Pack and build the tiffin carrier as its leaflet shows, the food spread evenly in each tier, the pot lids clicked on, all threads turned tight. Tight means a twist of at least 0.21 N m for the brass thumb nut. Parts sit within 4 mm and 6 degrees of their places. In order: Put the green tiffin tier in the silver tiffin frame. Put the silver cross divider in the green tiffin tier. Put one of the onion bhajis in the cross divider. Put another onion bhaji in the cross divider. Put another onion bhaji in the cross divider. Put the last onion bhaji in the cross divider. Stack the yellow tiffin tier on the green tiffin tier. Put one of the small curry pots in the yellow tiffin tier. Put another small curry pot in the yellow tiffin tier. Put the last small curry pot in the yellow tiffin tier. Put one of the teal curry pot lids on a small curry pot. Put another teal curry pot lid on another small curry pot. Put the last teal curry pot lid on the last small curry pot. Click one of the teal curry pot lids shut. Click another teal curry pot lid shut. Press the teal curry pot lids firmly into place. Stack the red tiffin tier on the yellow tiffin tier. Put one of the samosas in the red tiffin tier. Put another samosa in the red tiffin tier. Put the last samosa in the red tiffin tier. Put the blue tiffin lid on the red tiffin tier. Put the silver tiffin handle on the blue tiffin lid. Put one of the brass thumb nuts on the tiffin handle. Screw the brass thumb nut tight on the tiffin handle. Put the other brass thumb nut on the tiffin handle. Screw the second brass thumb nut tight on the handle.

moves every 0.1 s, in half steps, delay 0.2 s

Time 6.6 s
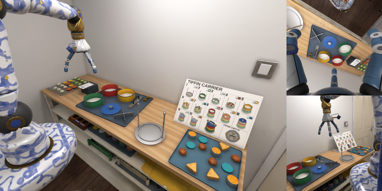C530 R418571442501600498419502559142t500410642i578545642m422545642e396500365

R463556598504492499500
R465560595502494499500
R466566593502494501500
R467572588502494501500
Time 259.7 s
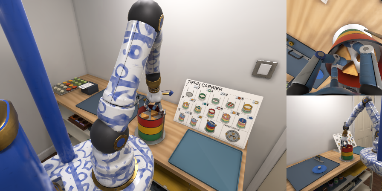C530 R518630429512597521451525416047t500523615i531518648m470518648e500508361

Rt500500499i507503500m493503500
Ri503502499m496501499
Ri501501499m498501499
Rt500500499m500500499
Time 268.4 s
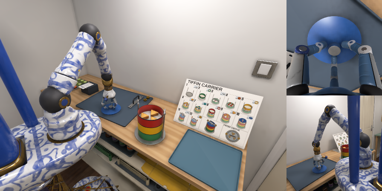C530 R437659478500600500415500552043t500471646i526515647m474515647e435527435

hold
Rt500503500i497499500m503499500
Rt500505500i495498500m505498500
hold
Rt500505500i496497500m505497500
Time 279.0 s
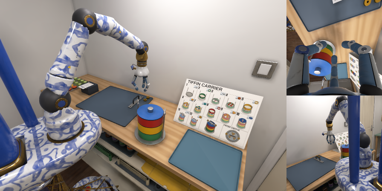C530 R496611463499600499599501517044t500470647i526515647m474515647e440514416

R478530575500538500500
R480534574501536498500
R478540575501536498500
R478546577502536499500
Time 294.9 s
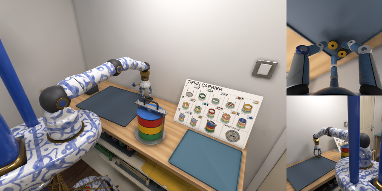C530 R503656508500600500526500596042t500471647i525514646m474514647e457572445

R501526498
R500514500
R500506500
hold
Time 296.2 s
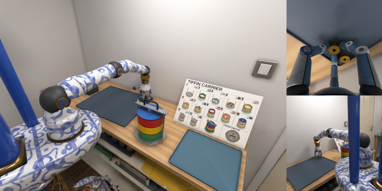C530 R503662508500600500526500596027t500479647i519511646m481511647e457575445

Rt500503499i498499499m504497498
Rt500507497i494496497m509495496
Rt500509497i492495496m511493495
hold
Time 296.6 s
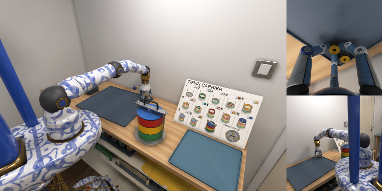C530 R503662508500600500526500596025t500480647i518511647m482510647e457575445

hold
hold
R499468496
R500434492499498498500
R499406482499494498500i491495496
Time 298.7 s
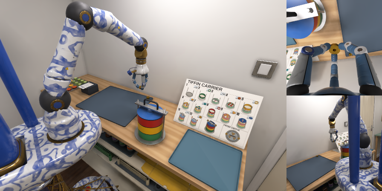C530 R496603445501600501466499594023t500481647i518510646m483510647e437505395

R494518443498484501500
R498514471498492501500
Rt500509496i490494496m511493495
Rt500507497i492496497m509494496
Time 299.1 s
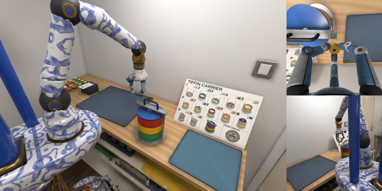C530 R494605431501600501453499588023t500481647i518510646m483510647e434503390

R500500500498500501500
R500500500i492495496
R499500498
R495504489
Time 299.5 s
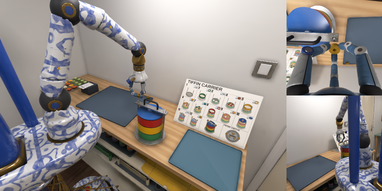C530 R494606429500600500452500588024t500481647i518511646m483510647e434503390

R490508478
R491506482
hold
hold
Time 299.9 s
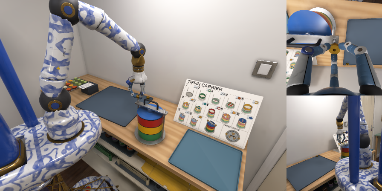C530 R492607427500600500452500587024t500481647i518510646m483510647e433502389

hold
R500502500
R500506500
R500510500
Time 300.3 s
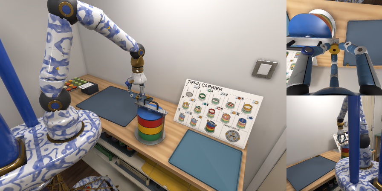C530 R492607426500600500452500588024t500481647i518510646m483510647e433502389

R500512500
R500512500
R500510500
R500510500
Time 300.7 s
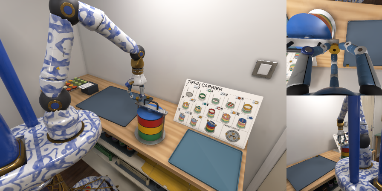C530 R492609427500600500452500588024t500481647i518510646m483510647e434502390

R500510500
R500508500
hold
Rt500509496i489495495m510493495
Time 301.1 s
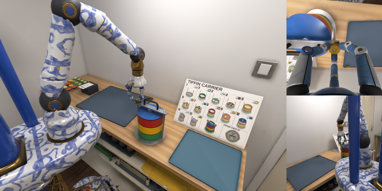C530 R492612426500600500452500588024t500481647i518510646m483510647e435503390

Rt500510496i488494495m511492494
Rt500511495i488494494m512492493
R502502501500522500500m512492494
R502500501501562502500
R500500500501590502500
R501500502500600500500
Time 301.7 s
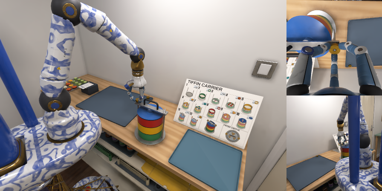C530 R492612426500600500470500595023t500481646i519510646m484510646e435503391

R501500502500602500500
R501500502500600500500
R501500502500580500500
R501500502500540500500
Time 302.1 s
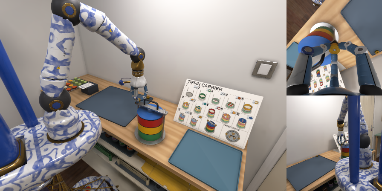C530 R492612426500600500541500591023t500481646i519510646m484510646e434503392

hold
hold
R500500500500500500500t500508497i490496496m508494496
Rt500503499i497499499m503498499
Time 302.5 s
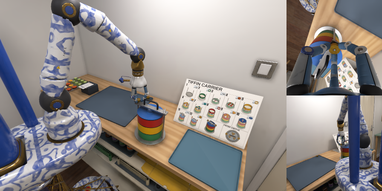C530 R492612426500600500557500582023t500481647i519510646m484510647e434503393

Rt500499500i501500500m499500500
Rt500499500i501501500m499500500
Rt500498500i501501500m498501500
Rt500498500i502501500
Rt500496500i503502500m497502500
hold
Ri501501500m497502500
hold
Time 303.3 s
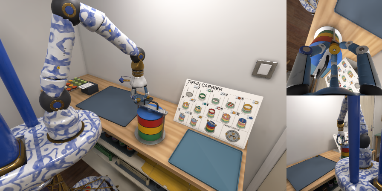C530 R492612426500600500557500582033t500476647i522512646m480512647e434503393

Rt500499500
R501496502
R501490504
R501482502i500501501
R500474500
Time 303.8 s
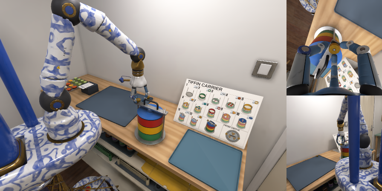C530 R492611427500600500557500582035t500474647i523512646m478513647e433503393

R500480500
hold
R500500500
hold
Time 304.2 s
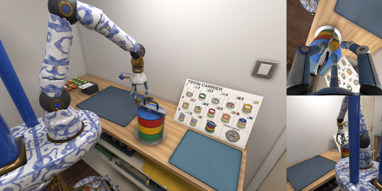C530 R492607427500600500557500582036t500474647i523513647m478513647e432502392

hold
hold
R500500500502452499500t500506500i494497500m505497500
R500498500502406499500t500511500i490494500
R499498498500386500500t500506500i495497500
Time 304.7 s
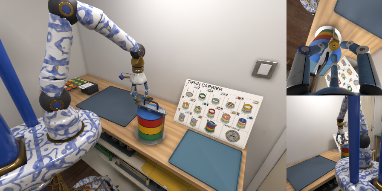C530 R492607427500600500554500584036t500474647i523513647m478513647e432502392

R498500501500384500500t500506499i494496499m505497499
R498500501500382500500t500501499i498499499m503498499
R499500498500382500500t500505498i494497497m505497498
R499500498500384500500t500502500i498499500m501499500
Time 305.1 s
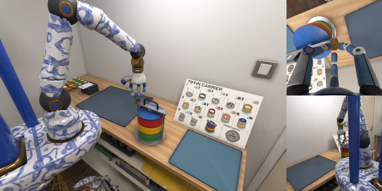C530 R492607427499600500475499597019t500483647i515509647m484510647e433502390

R500500500500384500500t500501500i498499499m502499499
R498500501502384499500t500503499i495497498m505497498
R498500501502384499500t500499500i501500500m499500500
R500498500500386500500t500503499i497498499m503498499
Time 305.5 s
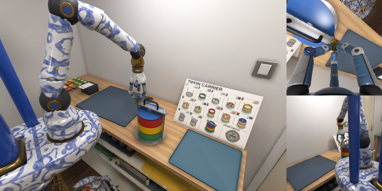C530 R492607427499600500407499536012t500486646i511507645m487507645e434502388

R500500500500394500500t500498501i503502502m499501502
R500506500500430500500t500501500i499499500m502499500
R499512498499472498500t500504498i494497497m506497497
R500510500t500499501i502501501m499500501
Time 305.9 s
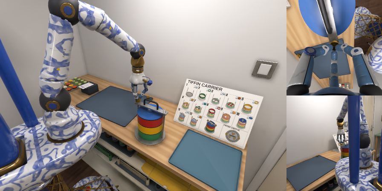C530 R492608427499600500406499467011t500486646i511506646m488507646e435502387

hold
Rt500496502
Rt500496502m497502501
R500502500501508502500t500496502i503502501m497502501
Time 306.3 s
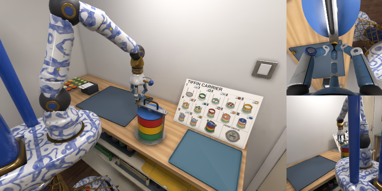C530 R492609426500600499407500464008t500488645i511506646m490506646e435502387

R500504500501548502500t500495502m496503501
R500506500500590500500t500495502i503502501m497502501
R499506498500612500500i503502502m497502502
R499504498500616500500t500495503
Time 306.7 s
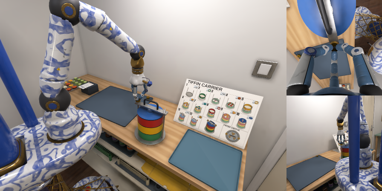C530 R492609427500600500400500495011t500487646i512506646m488507646e435502388

R499506498500618500500t500494503i503503502
R500506500500618500500t500499500
R500506500501616502500t500502499m497500502
R500506500501616502500t500503498i502504502
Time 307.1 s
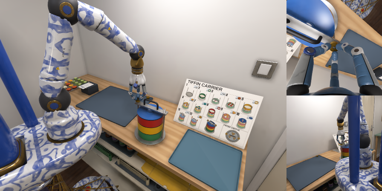C530 R492609426500600500429500571015t500482648i513506646m488509646e433502389

R500506500501618502500m496499502
R500506500498618501500i502504502
R500506500498618501500i502504502
R500506500501616502500
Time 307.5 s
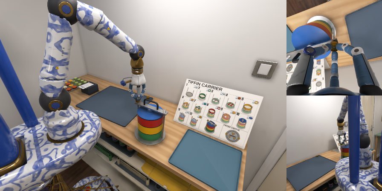C530 R492609426500600501495499600013t500485646i513506646m488508646e433502390

R500506500501618502500i503504502m496499502
R500506500501618502500
R500506500500618500500i503504502
R498506501501616502500
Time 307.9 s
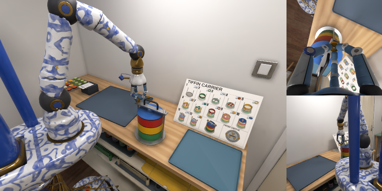C530 R492609426501600500571499571013t500485646i512507647m487508647e432502392

R498506499501616502500i500499499
R498506499501618502500i498497498m496499501
R498506501501616502500
R498506501501618502500
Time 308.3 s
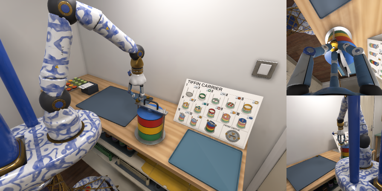C530 R492609426501600500599499486015t500485646i514509647m488508647e430502394

R498506501501618502500m496498502
R498506501500618500500
R499506502500618500500
R499506502500618500500
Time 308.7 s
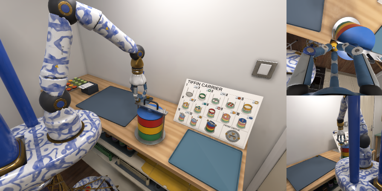C530 R492609426500600499555499417014t500485646i513508646m487508646e430502396

R499506502500616500500
R499506502502616499500
R501506504502618499500
R501506502500610500500
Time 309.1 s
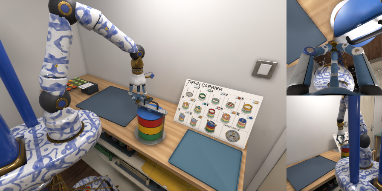C530 R491609426500600499475499403014t500485646i513508646m488508647e428503398

R501506504500570500500m495498502
R501506502500530500500
hold
hold
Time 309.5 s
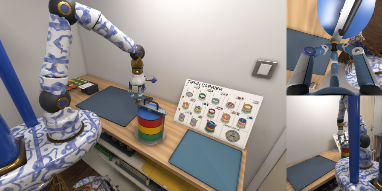C530 R491609426499600500430499428014t500485646i513508646m488508647e428503399

R501500502500500500500
R501496502
R501494502500492500500m496498501
R500496500501452498500m499500500
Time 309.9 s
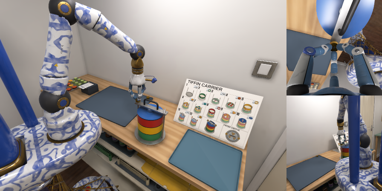C530 R492609426499600500430499428015t500485646i513508646m484506648e428503399

R500498500501408498500m503501499
R500500500500386500500m504502498
R500500500500380500500
R502500499500380500500m502501499
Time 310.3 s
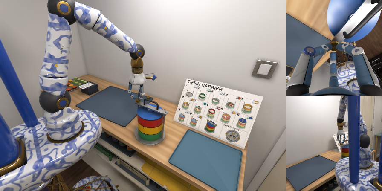C530 R492608426500600500468500405015t500485646i513508646m484506648e428503398

R500498500502380499500
R500500500500380500500
R500500500500378500500
R500500500501378502500
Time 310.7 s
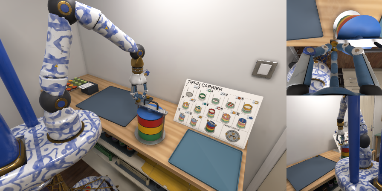C530 R492608426500600500561500420014t500485646i513508646m487507646e429502395

R500500500501380502500
R500500500500380500500
R500500500502380499500
R500500500502380499500
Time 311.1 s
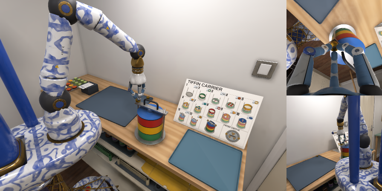C530 R492608427499600500600501496014t500485646i513508646m487508646e431502394

R502500499500380500500
R500500500500380500500
R500500500500380500500
R500500500500380500500
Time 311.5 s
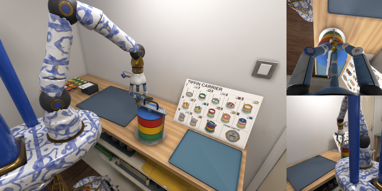C530 R492608427500600500567500574014t500485646i513508646m487508646e432502392

R500500500500380500500
R500500500500380500500
R500500500500378500500
R500500500500378500500
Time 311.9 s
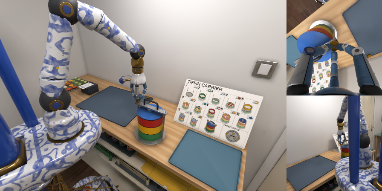C530 R492608427500600500498500600014t500485646i513508646m487508646e432502391

R500500500500378500500
R500500500500380500500
R500500500500380500500
R500500500500380500500
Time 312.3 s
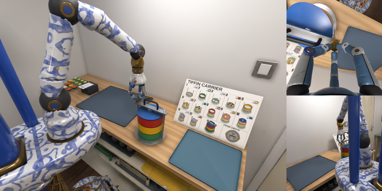C530 R492608426500600499415500552014t500485646i513508646m487508646e434502389

R500500500502388499500
R500506500502430499500
R500510500500472500500
R500510500
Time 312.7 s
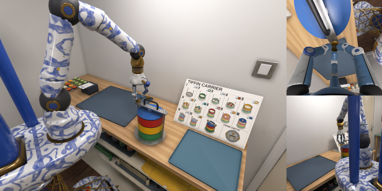C530 R492609427500600500402500482014t500485646i513508646m487508646e435502387

hold
Ri500500501
Rm500501501
R501506502500510500500
R501506502500548500500i500500501
R500506500499590498500
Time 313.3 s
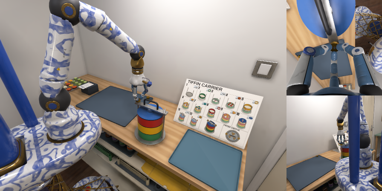C530 R492609426500600500402500480014t500485646i513507646m487507646e435503387

R500506500499612498500m499500501
R501506502500618500500i499502501
R502506501500618500500
R502506501500618500500i499503501
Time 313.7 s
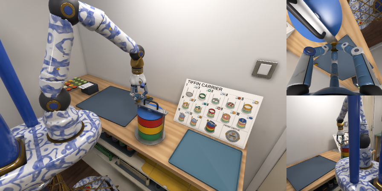C530 R492609426500600499409500541013t500485646i513506646m488508646e434502389

R501506502500618500500
R501506502500618500500i499504501m498500501
R501506502500618500500
R502506499500618500500i499505501
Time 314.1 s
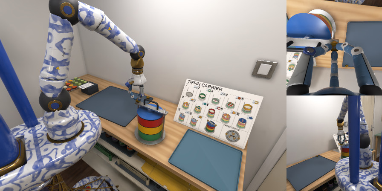C530 R492609427500600500469500595012t500485646i513505646m488507646e433502391

R502506499500618500500m498501502
R500506500500618500500
R500506500500616500500i501504502m497501502
R500506500500618500500
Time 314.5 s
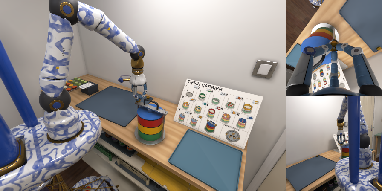C530 R492609427500600500549500587012t500485646i511507646m488507646e432502392

R500506500501620502500
R500506500501620502500i503503501
R500506500501618502500m496500501
R501506502500618500500
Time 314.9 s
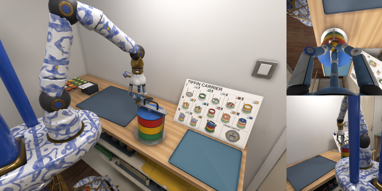C530 R492609426500600500595500532012t500485646i511508647m488508647e431502393

R498506501500618500500i503502501
R498506501500618500500i501499500m496499502
R498506501501618502500i500498499m496499502
R499506502501618502500t500500501i499497499
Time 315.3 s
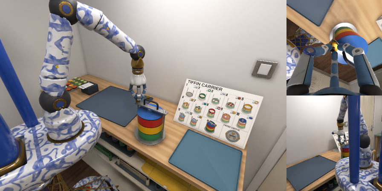C530 R492609426500600500581500442015t500485646i514510647m488509646e430503396

R499506502500618500500m495498502
R499506502502618499500
R499506502502618499500m495497502
R501506504500618500500
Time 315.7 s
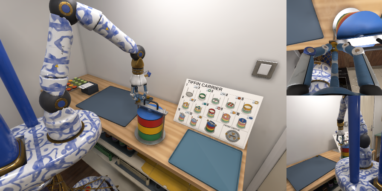C530 R492609426500600500512500401014t500485647i513507646m488509646e429503398

R501506504500616500500
R501506504500610500500m494496502
R501504502500574500500
hold
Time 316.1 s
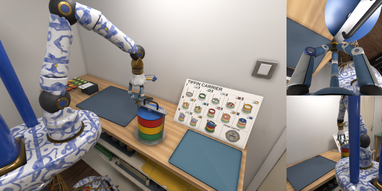C530 R492609426500600500435500424014t500485647i513507646m488509646e428503400

hold
R501504504499502498500
hold
hold
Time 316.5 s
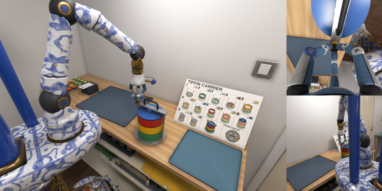C530 R492609426500600500420500440013t500485647i513508647m488508646e427503400

R501496502m493497503
R502492501500494500500i499499500
R502494501500452500500i499500500
R500496500502406499500m503502499
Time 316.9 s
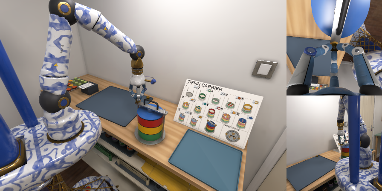C530 R492609427500600500420500440015t500485647i513507647m484505648e427503400

R500498500502382499500m505503498
R500500500500376500500m505503498
R500500500500378500500
R500500500500376500500
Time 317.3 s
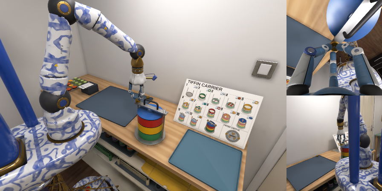C530 R492608427500600500464500407015t500485647i513508647m484506648e428503398

R499498498500376500500
R500500500500376500500
R500500500500376500500
R500500500500376500500
